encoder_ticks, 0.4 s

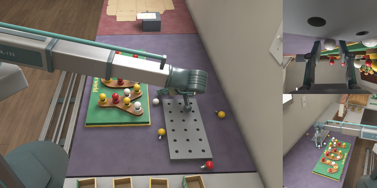R joints 54 80 169 169 36 -108 54, 556 -479 783, 19 69 -70, -96 26 0, 39. Torso joints 593. Base. Camera -62 -899 1457, 54 49 -69, 67 -74 0
2662,2958,169,169,2455,815,2664,39,593,0,0,2048

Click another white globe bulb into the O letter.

2661,2957,169,169,2454,821,2660,0,593,0,0,2048
